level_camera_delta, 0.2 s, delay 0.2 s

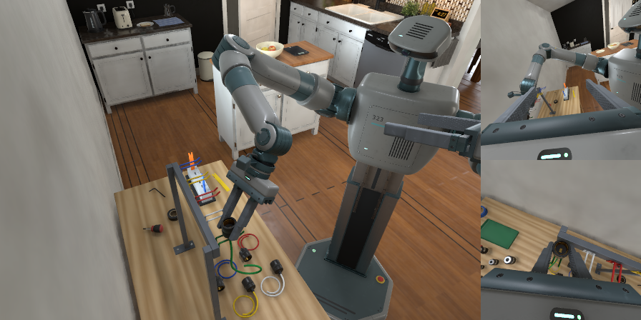R -44 631 491, -44 82 -37, -65 0 76, 39. L 344 352 540, -60 26 76, 80 20 57, 128. Camera 1948, -1 63 77, 100 2 0

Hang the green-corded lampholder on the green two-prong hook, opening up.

R500511500500500500490 L500500500500500500500
